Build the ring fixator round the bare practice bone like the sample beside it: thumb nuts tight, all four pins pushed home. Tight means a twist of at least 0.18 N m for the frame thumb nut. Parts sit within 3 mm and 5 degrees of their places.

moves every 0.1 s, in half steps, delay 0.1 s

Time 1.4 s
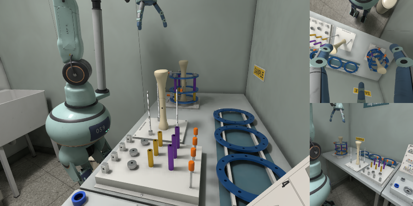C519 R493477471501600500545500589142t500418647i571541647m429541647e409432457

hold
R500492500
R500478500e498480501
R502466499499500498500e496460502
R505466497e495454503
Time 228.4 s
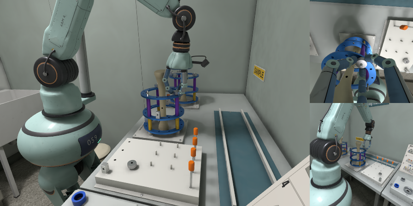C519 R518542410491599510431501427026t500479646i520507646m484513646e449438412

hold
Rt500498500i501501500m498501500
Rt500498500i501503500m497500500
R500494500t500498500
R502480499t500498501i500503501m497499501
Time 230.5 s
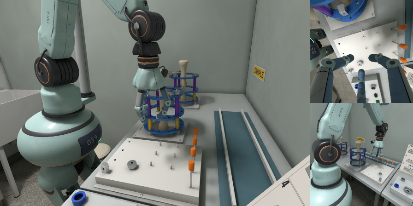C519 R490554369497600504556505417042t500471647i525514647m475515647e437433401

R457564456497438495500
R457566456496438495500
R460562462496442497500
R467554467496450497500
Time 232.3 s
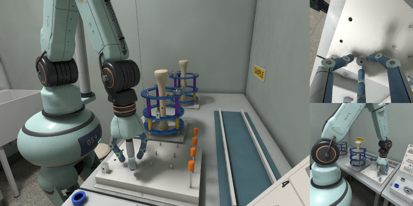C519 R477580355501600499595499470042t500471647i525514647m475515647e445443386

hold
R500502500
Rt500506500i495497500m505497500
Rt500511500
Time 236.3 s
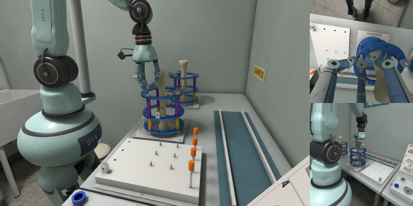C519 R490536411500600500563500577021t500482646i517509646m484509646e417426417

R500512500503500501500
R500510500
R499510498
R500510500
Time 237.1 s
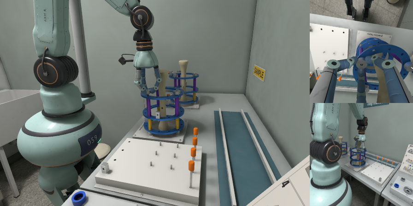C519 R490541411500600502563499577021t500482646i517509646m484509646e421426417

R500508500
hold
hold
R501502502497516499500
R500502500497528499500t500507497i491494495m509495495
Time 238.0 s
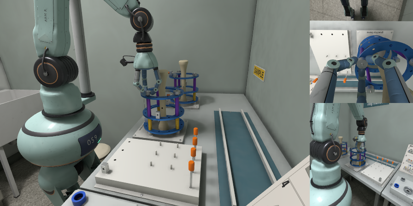C519 R490542410501600500573500568024t500482646i521511647m484510646e421426416

R506500480t500489500i504504499m490505500
R506500480t500491501i502503499m492505501
R515502484t500494501i499502499
R524502489i495500498
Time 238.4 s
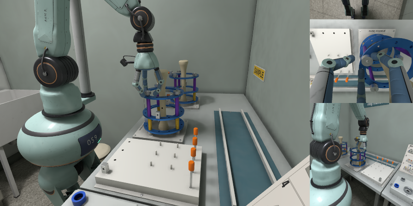C519 R491542406500600500573499568048t500471646i534518647m475514646e423427416

R525502484t500498500i491499498
R521502475t500499500i488497498
R507500468i487494498m499500500
R492500464i489491498
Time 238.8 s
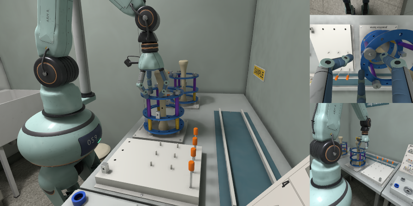C519 R496542403500600500573500568049t500469647i529522647m474515647e426428414

R475500474i493493498
R464500488i498495499
R460500508i502497500
R464502526i506498502
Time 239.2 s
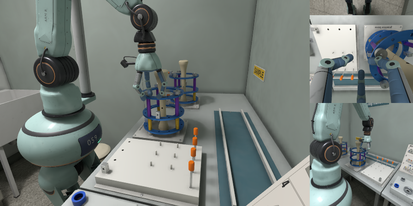C519 R492542398501600500573499568041t500469647i517516644m473515647e423427414

R479502539i509500503
R498502543i512501504
R519502526i510503503
R531500505i507504502
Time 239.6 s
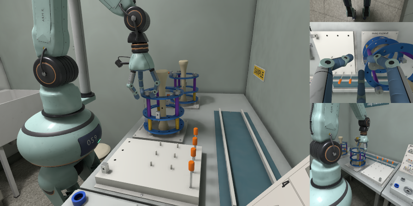C519 R487542406501600500573500568044t500469647i526512646m473515647e420426416

R533500495i504504501
R532500494i500504501
R529502486i494503500
R522502476i489501499
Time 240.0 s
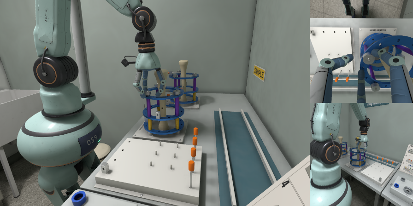C519 R493542406500600500573500568053t500469647i540513648m473515647e424427415

R506500466i484498498
R491500462i481496497
R475500470i483490496
R463500487i490491497
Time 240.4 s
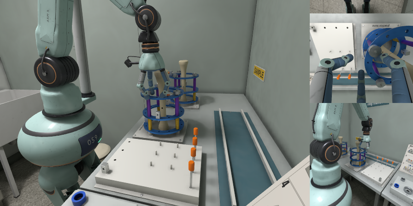C519 R495542400501600500573500568050t500469647i529523648m473515647e426428414

R460502508i496495499
R464502526i501498501
R479502539i507500502
R495502542i513502504
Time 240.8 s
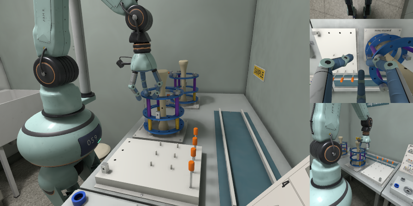C519 R487542401501600500573499568036t500469647i512511642m473515647e419426416

R515504528i515505505
R533502509i514508505
R539502497i510508503
R535502495i502511502
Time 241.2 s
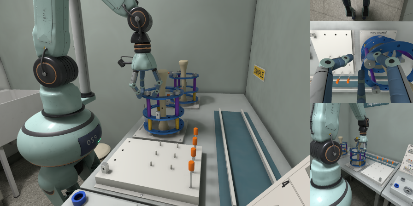C519 R490542406500600500573500568049t500469647i534508647m473515647e423427416

R528502485i494509500
R519500475i489505499
R506500466i487500498
R493500466i487495498
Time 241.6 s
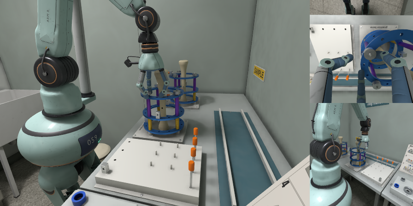C519 R495542403500600500573500568054t500469647i536524648m473515647e427428414

R476500474i489493498
R464500488i494491498
R457502507i499490499
R461502525i504491501
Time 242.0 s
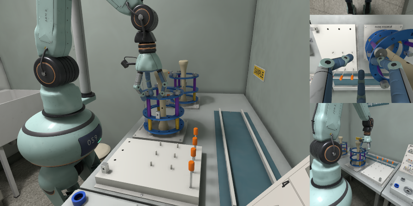C519 R491542398501600500574499568042t500469647i516519644m473515647e422427415

R477502540i509496503
R496502544i511501504
R518502525i509503503
R532500503i507504502
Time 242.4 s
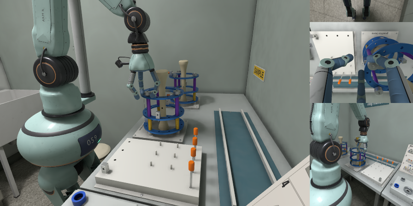C519 R487542405501600500573500568042t500469647i523511646m473515647e419426416

R535500495i504504501
R532500494
R529500486i492503499
R521500475i487502498
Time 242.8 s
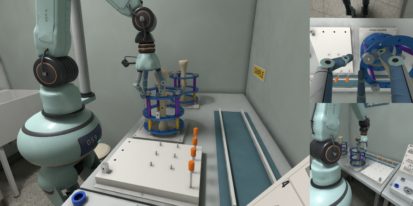C519 R493542406500600500573500568054t500469647i541515648m473515647e426428415

R506502466i484498497
R491500462i482495496
R475500470i485491496
R463500487i491494497
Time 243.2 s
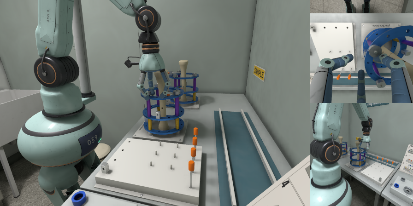C519 R495542399501600500573499568046t500469647i524520646m473515647e425427414

R460502508i497494499
R462502522i502498501
R476502520i507500503
Ri511502504
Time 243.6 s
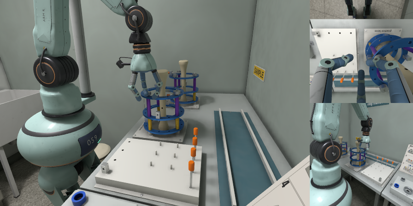C519 R487542401501600500573499568038t500469647i515513642m473515647e419426415

Ri511501504
Ri510501503
R501500502i506501502
R500500520i501502500
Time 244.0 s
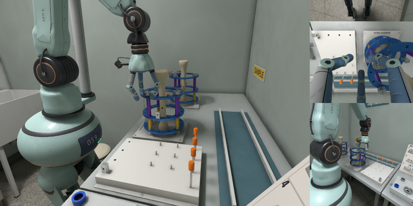C519 R486542401501600500573500568045t500469647i526514647m473515647e419426415

R505500533
R517500523
R531500505
R535500495i498501500
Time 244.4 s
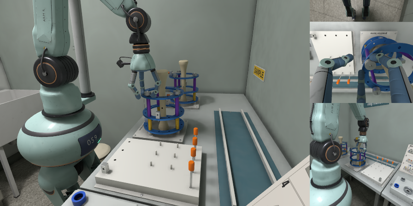C519 R489542406500600500573500568047t500469647i530514647m473515647e422427416

R534500493i495502499
R528502485i489500498
R521502475i486498498
R506500466i484496497
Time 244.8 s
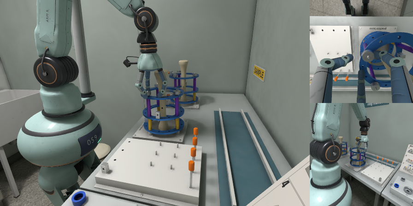C519 R495543405500600500573500568052t500469647i535521648m473515647e427428415

R489500463i486493497
R474500473i491493497
R464500488i497496499
R462500509i501498500
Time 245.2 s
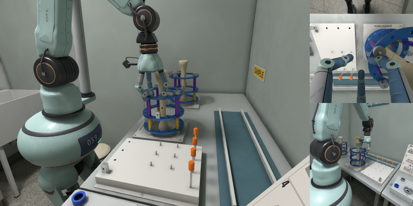C519 R492542398501600500573499568041t500469647i517516644m473515647e424427414

R464502526i505499501
R480502538i509501503
R498502543i512502504
R519502526i511504503
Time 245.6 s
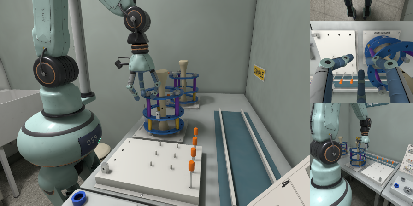C519 R486542402501600500573499568039t500469647i518511644m473515647e419426416

R533500504i508505502
R535500495i504505501
R535500495i500504501
R529502486i493503500
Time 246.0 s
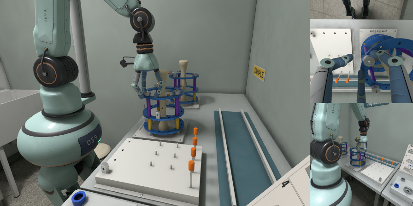C519 R492542406500600500573500568052t500469647i539513648m473515647e425427415

R521502475i489501499
R506500466i485499498
R494500463i482495497
R475500470i484491497
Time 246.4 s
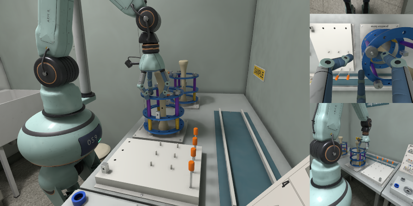C519 R496543402500600500573500568054t500469647i536524648m473515647e427428414

R462500485i489492497
R459502506
R464502526i501496500
R479502539i507499502
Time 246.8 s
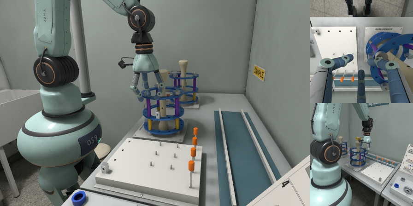C519 R488542399501600500573499568038t500469647i513515642m473515647e420426415

R495502542i512501504
R517502527i514504505
R535502508i514507505
R539502497i510508503
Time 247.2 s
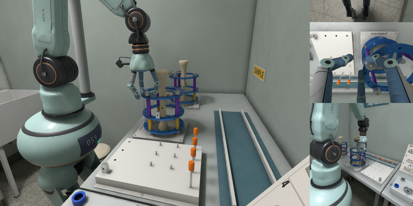C519 R488542406500600500573500568043t500469647i526507645m473515647e422427416

R537502494i502511502
R529500486i494509500
R521500475i488507500
R508502465i485502498
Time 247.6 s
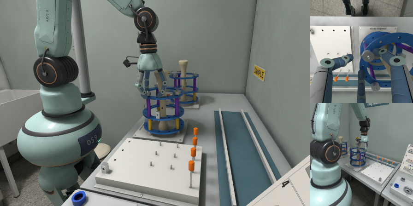C519 R494542405500600500573500568055t500469647i542517649m473515647e426428415

R494502463i485496497
R476500472i488493497
R463498487i488486497
R457498503i489479497
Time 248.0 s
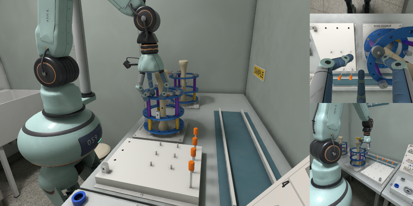C519 R493543399501600500574499568055t500469647i528535647m473515647e424427414

R458502520i496480498
R473504537i505487501
R496504544i510495503
R519500526i509500503
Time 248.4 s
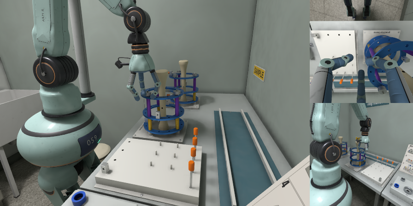C519 R486543403501600500574499568037t500469647i516509643m473515647e419426416

R530500503i508503503
R522500496i507505502
Ri503509502
Ri500511502
